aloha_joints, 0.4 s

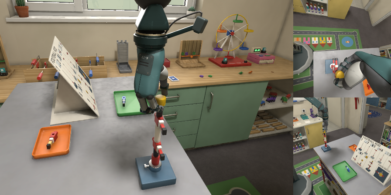R joints -76 56 79 45 -49, 208 528 1056, 35 -49 -80, -46 65 -60, 25, tips 15 25 124, 24 64 126, 6 65 125. Torso joints 866. Base. Camera -160 721 1282, 81 -35 -47, -37 -93 4
[-1.326, 0.972, 1.375, 0.791, -0.860, 0.26, 0.015, 0.025, 0.124, 0.024, 0.064, 0.126, 0.006, 0.065, 0.125, 0.866, 0.000, 0.000, 0.000]

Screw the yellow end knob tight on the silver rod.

[-1.272, 0.979, 1.362, 0.799, -0.122, 0.10, 0.016, 0.036, 0.122, 0.023, 0.058, 0.123, 0.006, 0.059, 0.123, 0.866, 0.000, 0.000, 0.000]
